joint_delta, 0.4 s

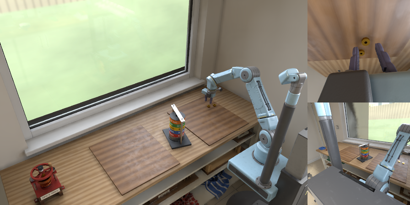R joints 16 42 17 87 -31 63 -109, 628 -58 79, -1 0 -100, 99 13 -1, 36. Torso joints 464. Base. Camera -533 1281 1241, 68 -47 -56, -57 -82 -1

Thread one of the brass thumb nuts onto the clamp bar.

R524535507494488471447500 B500500500
